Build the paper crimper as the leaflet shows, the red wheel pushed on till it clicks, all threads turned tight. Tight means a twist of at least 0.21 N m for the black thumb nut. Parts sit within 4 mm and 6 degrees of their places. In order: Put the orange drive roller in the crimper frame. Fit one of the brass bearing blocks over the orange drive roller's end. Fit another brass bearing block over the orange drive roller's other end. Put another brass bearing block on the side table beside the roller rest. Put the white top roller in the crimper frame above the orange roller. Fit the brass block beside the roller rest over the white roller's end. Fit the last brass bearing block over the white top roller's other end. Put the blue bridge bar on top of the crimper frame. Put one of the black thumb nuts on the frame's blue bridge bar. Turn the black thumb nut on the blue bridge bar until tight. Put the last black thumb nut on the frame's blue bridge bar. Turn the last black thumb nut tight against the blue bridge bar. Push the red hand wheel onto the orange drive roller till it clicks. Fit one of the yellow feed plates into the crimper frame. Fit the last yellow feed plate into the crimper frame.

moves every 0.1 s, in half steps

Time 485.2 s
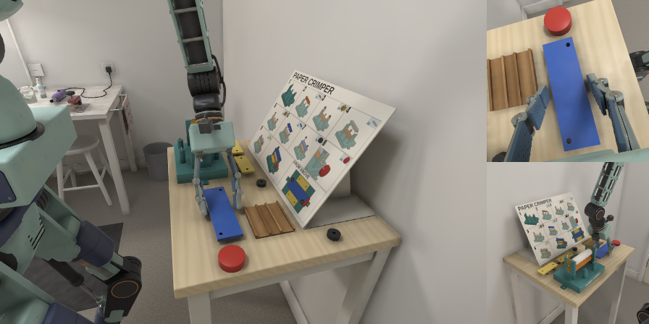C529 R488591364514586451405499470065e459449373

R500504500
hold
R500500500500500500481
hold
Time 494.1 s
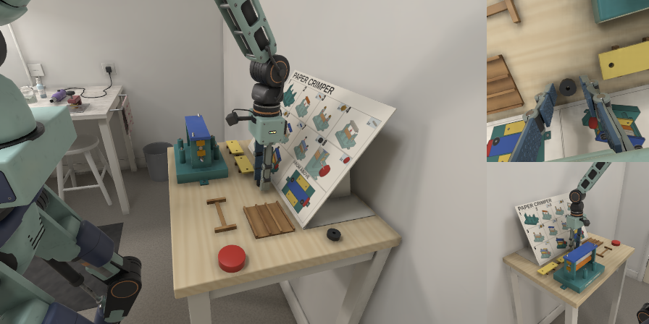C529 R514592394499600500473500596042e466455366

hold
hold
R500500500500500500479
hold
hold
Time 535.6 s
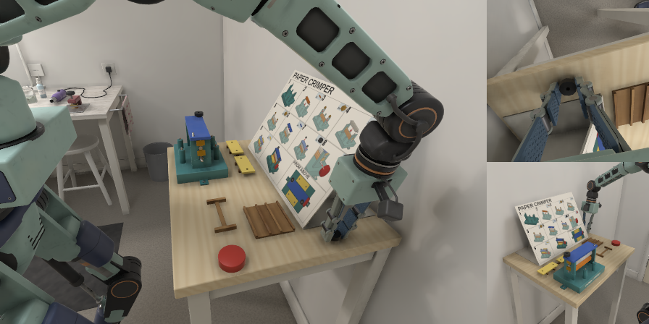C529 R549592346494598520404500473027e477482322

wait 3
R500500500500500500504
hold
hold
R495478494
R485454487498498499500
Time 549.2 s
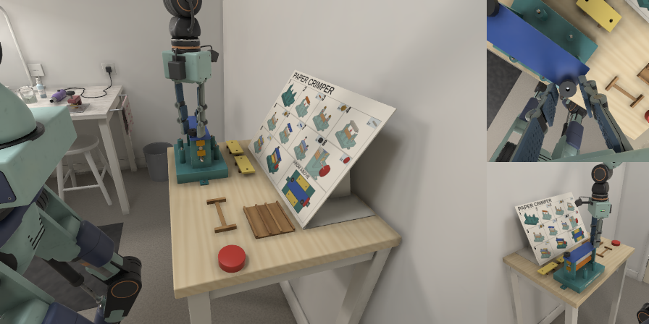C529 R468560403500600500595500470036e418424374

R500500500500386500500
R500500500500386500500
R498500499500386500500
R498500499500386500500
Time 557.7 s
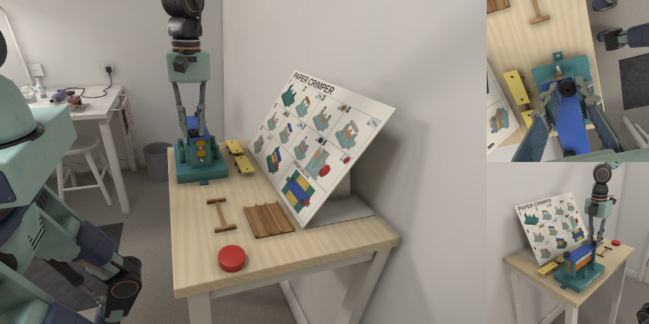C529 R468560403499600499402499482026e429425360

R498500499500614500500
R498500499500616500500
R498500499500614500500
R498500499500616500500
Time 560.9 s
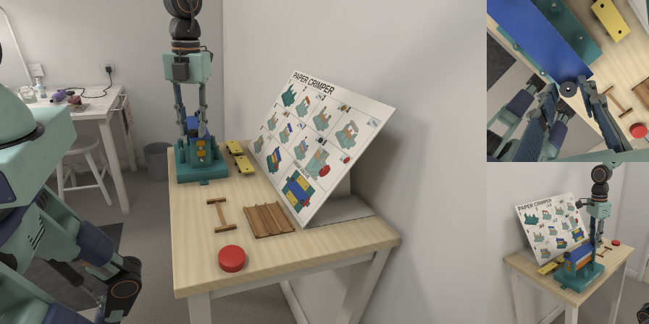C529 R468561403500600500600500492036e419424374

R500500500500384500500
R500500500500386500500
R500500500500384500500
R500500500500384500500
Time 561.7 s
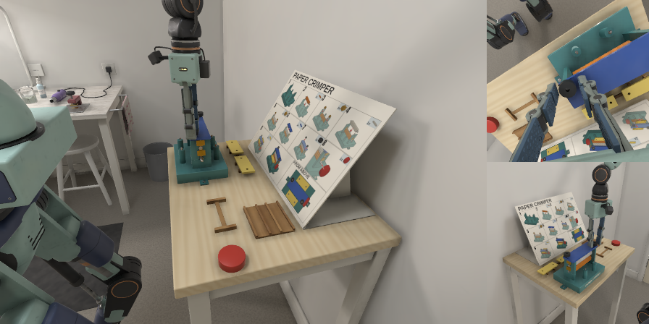C529 R468561403500600500489500599036e424424367

R498500499500384500500
R500500500499386502500
R502500501499386502500
R502500499500384500500
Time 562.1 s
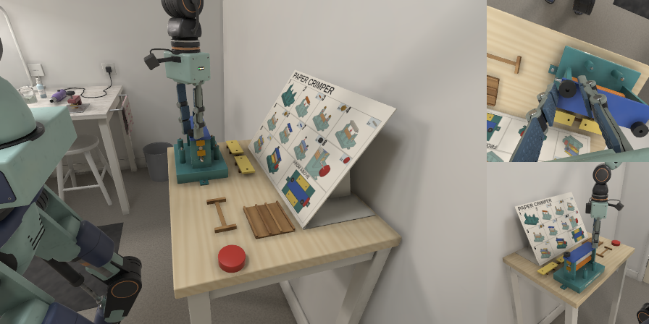C529 R468561403499600499417500555036e426424364

R501500498500384500500
R500500500500386500500
R501500502500384500500
R500500500499386502500
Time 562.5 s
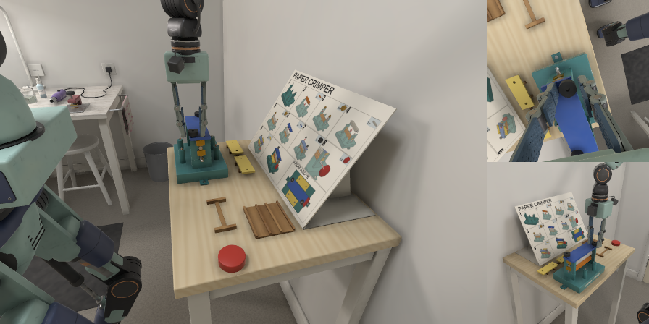C529 R468561403500600499404500470036e429425360

R500500500499396502486
R500500500500438500500
R500500500
hold
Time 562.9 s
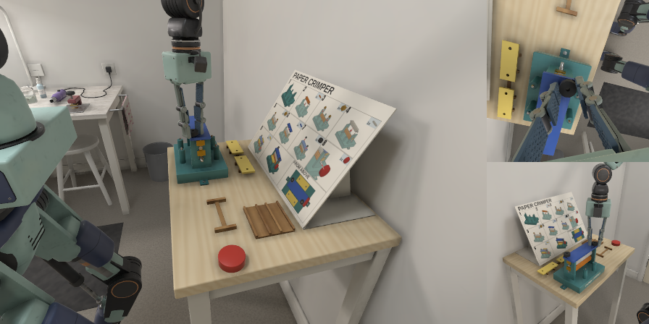C529 R468561403500600499430499429027e431426358

hold
R500500500500500500494
R500500500500510500500
R498500499500554500500
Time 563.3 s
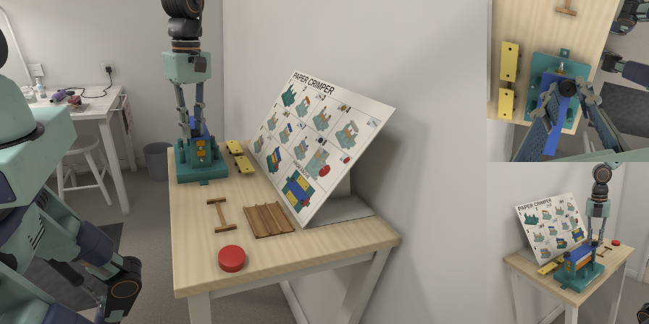C529 R468561403500600499428499431026e431426358

R498500499500596500500
R498500499500612500500
R498500499500616500500
R498500499500614500500
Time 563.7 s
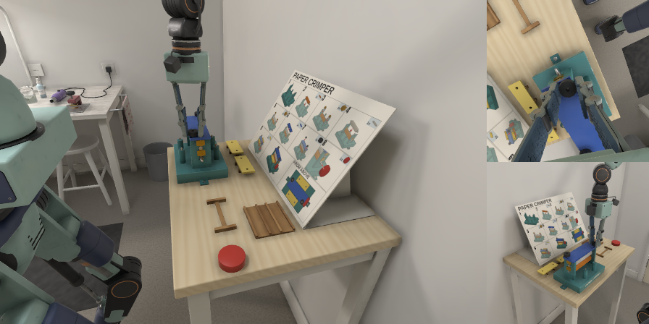C529 R468561403499600499400499503026e428425362

R498500499501616498500
R498500499500614500500
R498500499500616500500
R498500499500614500500
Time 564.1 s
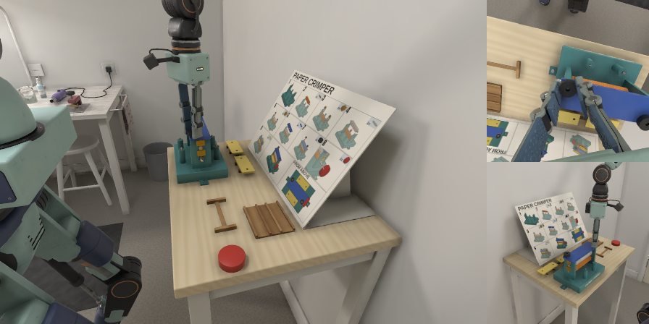C529 R468561403500600500439500579026e425424365

R498500501500616500500
R498500501500616500500
R498500501500616500500
R498500501500616500500
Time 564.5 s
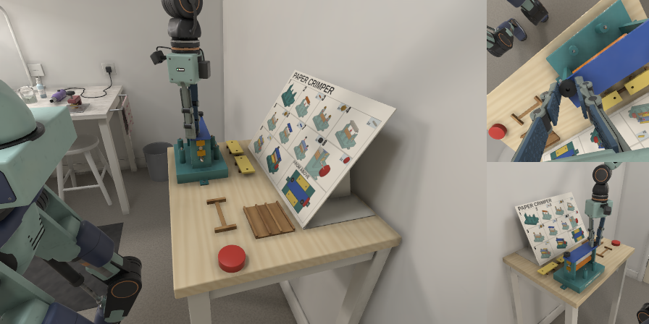C529 R468561403500600500522500598026e422424369

R498500501500616500500
R498500501500616500500
R499500502500616500500
R499500502500614500500
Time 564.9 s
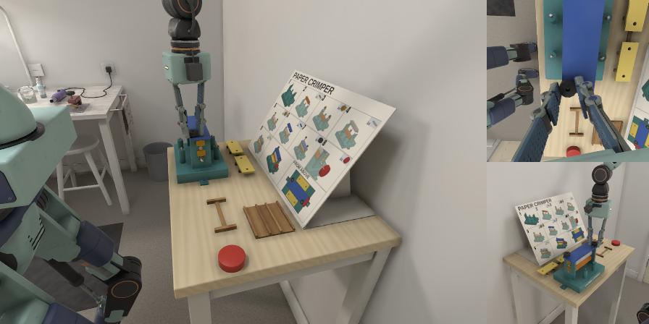C529 R468561403500600500590500545026e420424372

R499500502500614500500
R499500502500616500500
R500500500500614500500
R500500500500616500500
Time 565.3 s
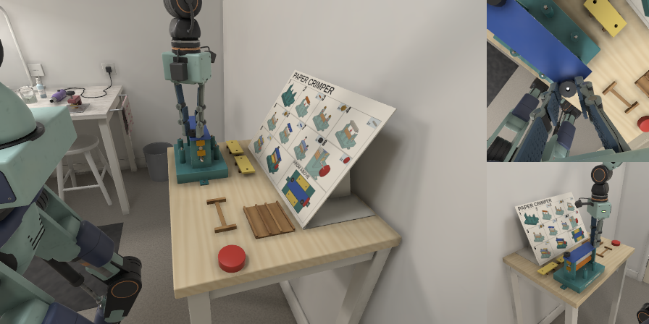C529 R468561403500600499592500460026e417425376

R500500500500604500500
R500500500500560500500
R500500500500520500500
hold
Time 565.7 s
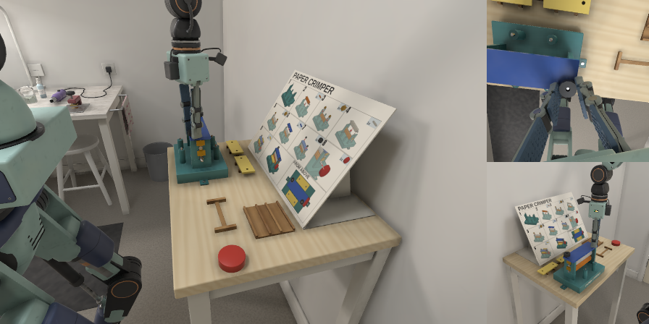C529 R468561403499600500561500421026e416425379

hold
R500500500500500500510
hold
hold
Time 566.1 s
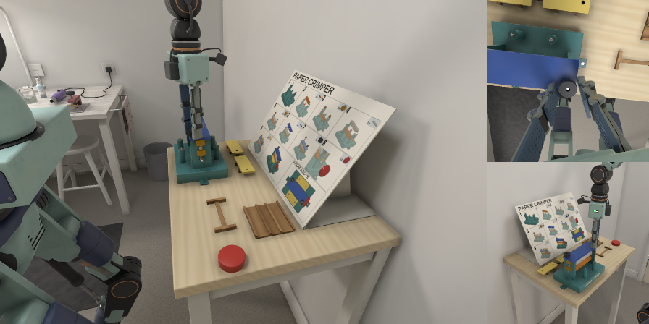C529 R468561403499600499561500421036e416425379

hold
R500500500500488500500
R499500502500446500500
R499500502500404500500
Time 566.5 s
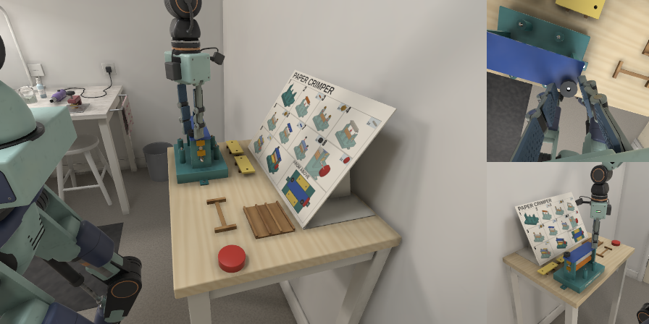C529 R468561403500600499581500441036e416425378

R500500500500388500500
R498500499500384500500
R498500499500384500500
R500500500500386500500
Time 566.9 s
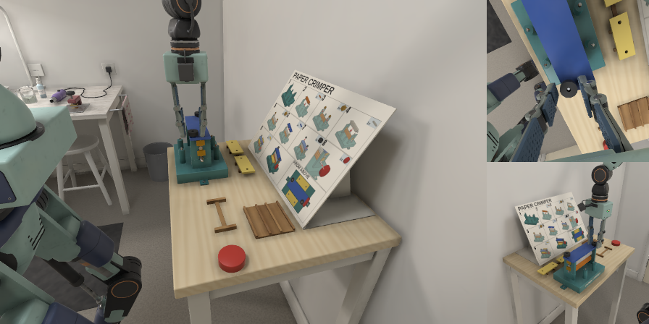C529 R467561403500600499597500524036e419424374

R500500500499386502500
R500500500499384502500
R501500498500386500500
R499500498502386501500
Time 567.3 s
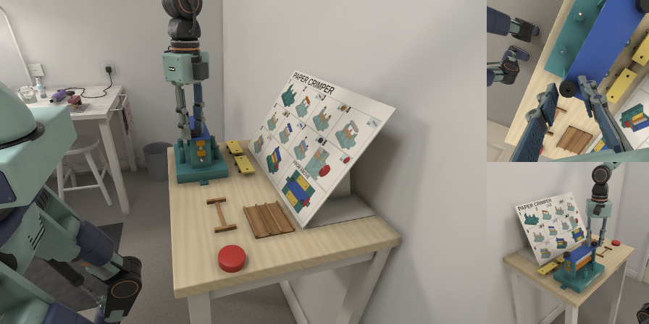C529 R467561403500600500543500591036e421424370

R498500499499384502500
R500500500500386500500
R500500500500386500500
R501500498500396500481
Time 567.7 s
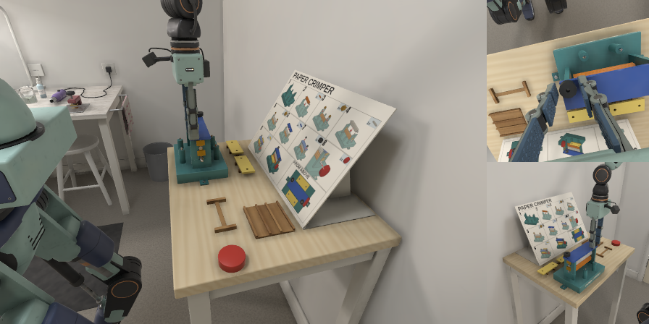C529 R467561403500600500459500591036e424424367

R500500500500440500500
R500500500500480500500
hold
hold
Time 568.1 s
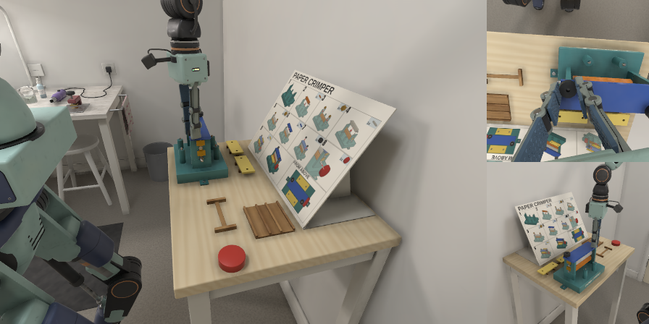C529 R468561403500600500443500582025e425424366

hold
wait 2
R499500502500542500500
R499500502500582500500
R499500502500578500500
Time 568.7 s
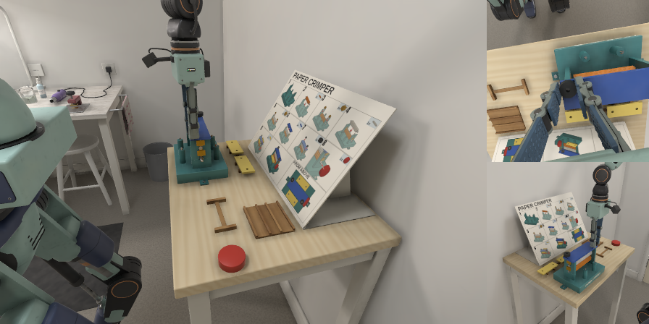C529 R467561403500600499471501596025e424424367

R500500500500560500500
R500500500500554500500
R500500500500552500500
R500500500500552500500
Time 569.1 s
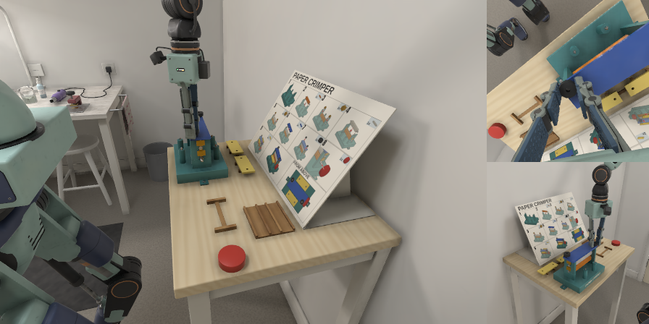C529 R467561403500600499515501599025e423424369

R500500500500552500500
R500498500500552500500
R500498500500550500490
R500498500500552500500
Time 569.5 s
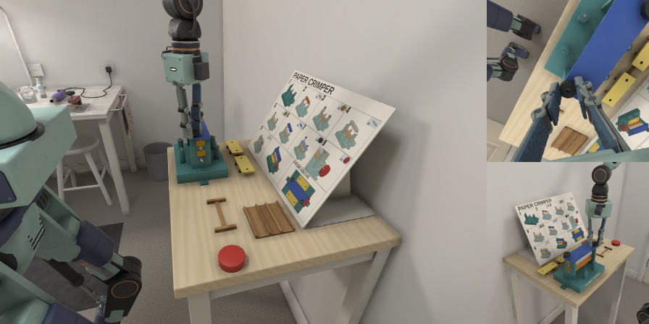C529 R467561403499600500551501586025e422424370

R500498500500554500500
R500498500500554500500
R500498500500552500500
R498498499500538500500
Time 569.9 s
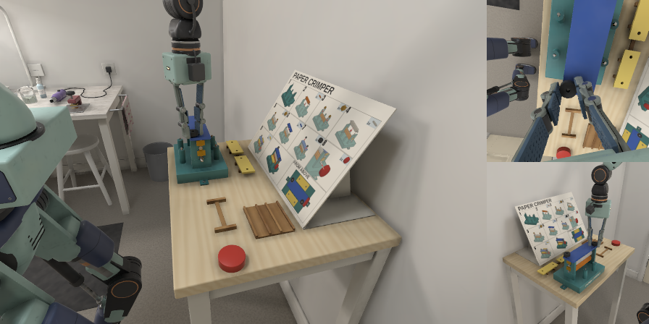C529 R468561403499600500580501560025e421424372

R500500500500484500500
hold
hold
hold
hold
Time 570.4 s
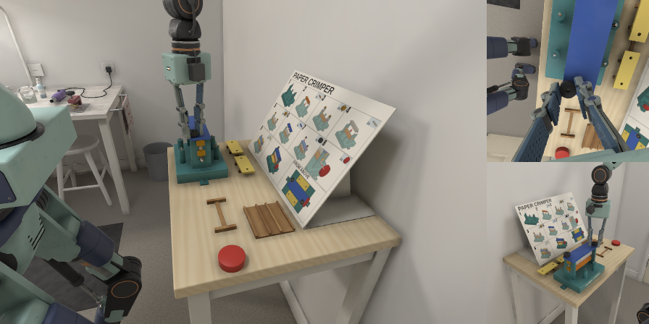C529 R468561403499600500576501565024e421424372

R500500500500508500500
R500500500500516500500
R500500500500516500500
hold
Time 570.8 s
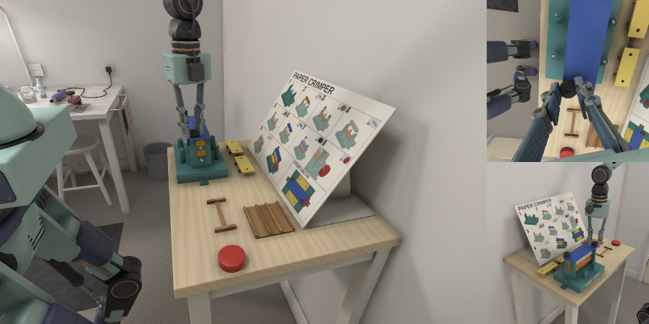C529 R468561403499600500580501560024e421424372

hold
R500500500500504500512
hold
R500500500500502500500
